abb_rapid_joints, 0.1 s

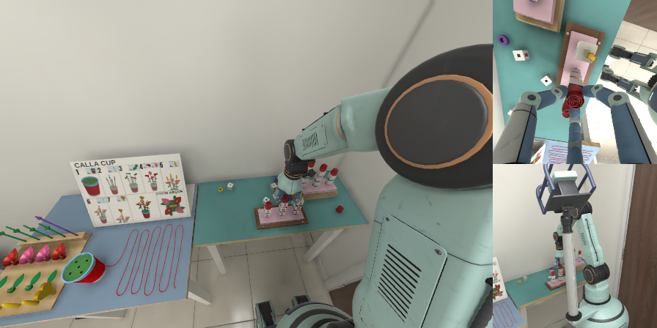R joints 0 13 121 0 39 -164, 387 -3 955, 0 0 -100, -96 27 0, 25, tips 0 -21 148, 18 11 147, -17 10 147. Torso joints 272. Base. Camera 52 199 1523, 69 -9 -72, -13 -99 0
MoveAbsJ [0.3,12.9,120.5,-0.2,38.5,-164.2], vmax, fine, tool0;
g_MoveTo 25.2;
Set_thumb [0.0,-20.9,147.6];
Set_index [18.5,10.9,147.0];
Set_middle [-16.8,9.6,147.0];
Set_torso [272.0];
Set_base [0.0,0.0,0.0];

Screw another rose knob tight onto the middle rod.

MoveAbsJ [0.3,12.9,120.6,-0.2,38.5,-164.0], vmax, fine, tool0;
g_MoveTo 8.5;
Set_thumb [0.0,-13.6,143.1];
Set_index [9.3,5.3,141.6];
Set_middle [-8.1,5.0,141.5];
Set_base [0.0,0.2,0.0];
